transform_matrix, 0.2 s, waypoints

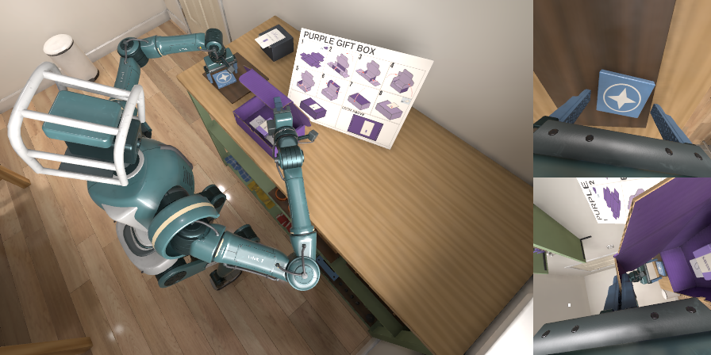R 485 -76 1056, 51 86 -3, -6 0 -100, 2. L 513 343 874, 7 25 -97, -97 25 0, 105. Base. Camera 145 -550 1698, 21 41 -89, 77 -63 -11
right matrix: 0.860 -0.061 0.507 0.485 -0.508 -0.001 0.861 -0.076 -0.052 -0.998 -0.032 1.056; gripper: 0.002
left matrix: -0.245 -0.967 0.066 0.513 -0.934 0.254 0.251 0.343 -0.259 0.000 -0.966 0.874; gripper: 0.105
base: 0.000 0.000 0.000

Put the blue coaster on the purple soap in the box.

right matrix: 0.857 0.100 0.505 0.485 -0.508 0.001 0.861 -0.076 0.086 -0.995 0.051 1.050; gripper: 0.000
left matrix: -0.244 -0.967 0.066 0.513 -0.934 0.253 0.252 0.343 -0.260 0.000 -0.966 0.866; gripper: 0.079
